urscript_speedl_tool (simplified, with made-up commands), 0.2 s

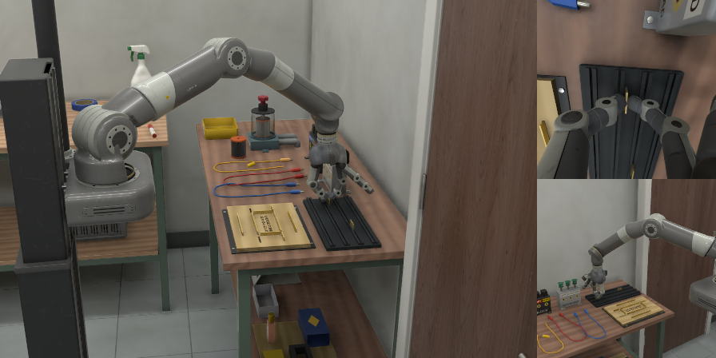R 189 882 2031, 5 100 1, 98 -5 18, 0, tips 0 -12 176, 30 121 160, 0 10 179, -30 125 157. Base. Camera 911, 0 38 93, 100 -1 0

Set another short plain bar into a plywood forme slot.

speedl(in_tool([-0.002, -0.001, -0.005, 0.00, 0.00, 0.00]), a=5)
rq_move(255)
set_thumb([0.000, 0.070, -0.041])
set_index([0.000, -0.025, 0.021])
set_middle([0.000, -0.102, -0.065])
set_ring([0.000, -0.033, 0.028])
set_base([0.000, 0.000, 0.00])
